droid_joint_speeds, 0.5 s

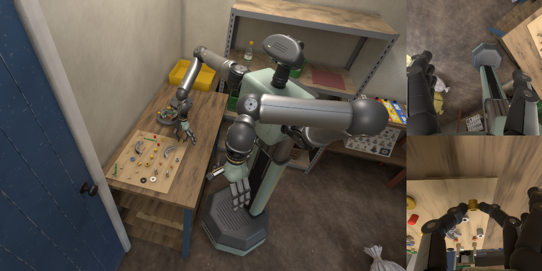R joints 95 90 -135 122 -41 -12 -28, 326 -381 48, 14 22 -97, -76 65 3, 16, tips 0 -19 145, 23 88 140, 0 14 146, -23 88 140. L joints 155 32 -137 101 -78 49 -128, 492 264 497, 0 0 -100, 0 -100 0, 126, tips 0 76 145, 23 -74 147, 0 -74 147, -23 -74 147. Torso joints 837. Base. Camera 821 558 1135, -41 -59 -70, -86 51 8

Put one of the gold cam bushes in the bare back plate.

[-0.99, 0.18, 0.37, -0.27, 1.21, 0.82, -0.49, 0.99, 0.000, 0.005, -0.002, 0.000, -0.017, 0.009, 0.000, -0.007, -0.004, 0.000, -0.017, 0.009, 0.00, -0.01, -0.01, -0.01, 0.01, 0.01, 0.00, 0.00, 0.000, 0.000, 0.000, 0.000, 0.000, 0.000, 0.000, 0.000, 0.000, 0.000, 0.000, 0.000, -0.001, 0.000, 0.000, 0.000]
